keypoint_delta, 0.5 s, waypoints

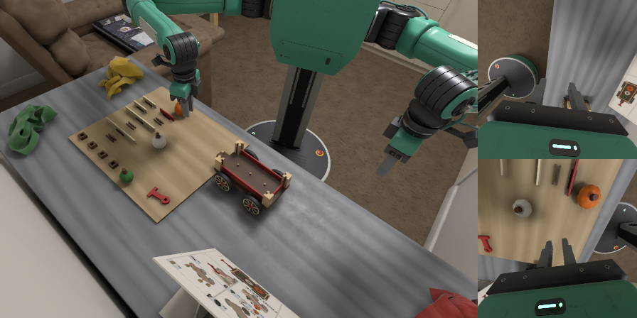R -123 600 677, 1 100 -1, 29 0 96, 20. L 377 494 401, -2 100 0, -66 -1 -75, 46. Camera 724, 5 78 63, 100 -6 0

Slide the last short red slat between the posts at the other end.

R418518578486501506511501493 L500500500
